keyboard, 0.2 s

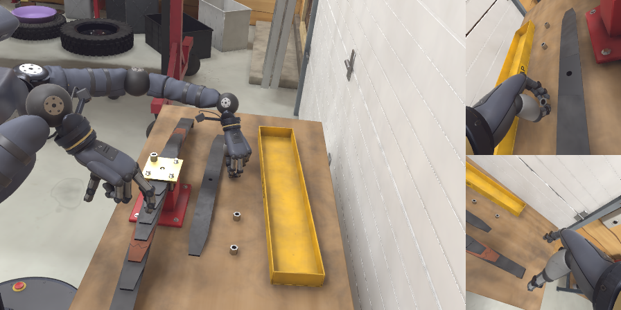R -169 571 715, 0 100 0, 100 0 -10, 96, tips 15 -12 123, 23 106 124, 6 106 125, -10 40 66, -21 39 60. L 69 873 1281, 0 100 0, -41 0 91, 13, tips 15 -32 124, 23 -59 126, 6 -61 125, -10 -43 56, -22 -42 51. Base. Camera 892, 5 53 85, 100 -8 0

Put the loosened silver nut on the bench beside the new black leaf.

L> f3 s1 x13 thumb -1 2 1 ring 0 1 2
